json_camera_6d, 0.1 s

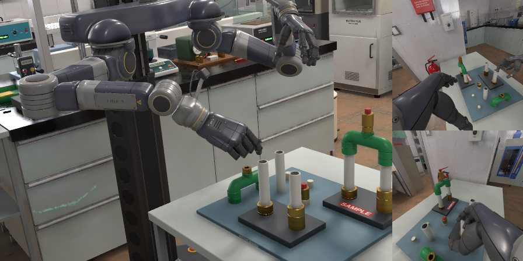R 124 44 1204, 51 56 66, 72 14 -68, 29, tips 15 16 124, 15 77 125, 7 43 74, -10 40 66, -21 39 60. L 265 -198 1405, -20 98 1, -59 -13 80, 96, tips 15 12 123, 21 -106 124, 4 -106 125, -13 -107 122, -28 -104 102. Base. Camera 629, -10 -94 -33
{"right": {"position": [0.124, 0.044, 1.204], "rotation": [0.472, -0.819, 0.328, 0.720, 0.143, -0.679], "gripper": 0.029, "thumb": [0.015, 0.016, 0.124], "index": [0.015, 0.077, 0.125], "middle": [0.007, 0.043, 0.074], "ring": [-0.010, 0.040, 0.066], "little": [-0.021, 0.039, 0.060]}, "left": {"position": [0.265, -0.198, 1.405], "rotation": [-0.781, -0.152, -0.606, -0.592, -0.126, 0.796], "gripper": 0.096, "thumb": [0.015, 0.012, 0.123], "index": [0.021, -0.106, 0.124], "middle": [0.004, -0.106, 0.125], "ring": [-0.013, -0.107, 0.122], "little": [-0.028, -0.104, 0.102]}, "base": [0.000, 0.000, 0.000]}

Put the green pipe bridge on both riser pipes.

{"right": {"position": [0.111, 0.062, 1.246], "rotation": [0.431, -0.837, 0.336, 0.762, 0.138, -0.633], "gripper": 0.029, "thumb": [0.015, 0.016, 0.124], "index": [0.015, 0.077, 0.125], "middle": [0.007, 0.043, 0.075], "ring": [-0.010, 0.040, 0.065], "little": [-0.021, 0.040, 0.059]}, "left": {"position": [0.265, -0.198, 1.405], "rotation": [-0.781, -0.152, -0.605, -0.592, -0.125, 0.796], "gripper": 0.096, "thumb": [0.015, 0.012, 0.123], "index": [0.021, -0.106, 0.124], "middle": [0.004, -0.106, 0.125], "ring": [-0.013, -0.107, 0.122], "little": [-0.028, -0.104, 0.102]}, "base": [0.000, 0.000, 0.000]}
